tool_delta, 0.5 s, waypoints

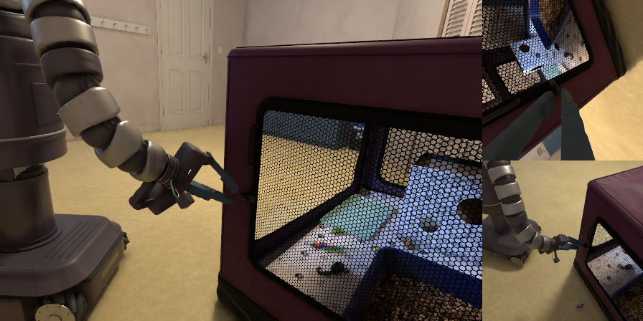R -21 293 651, 66 52 54, -52 84 -17, 18. Camera 759, 2 29 96, 100 -5 0

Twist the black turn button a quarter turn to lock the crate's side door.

R502500437500499499540
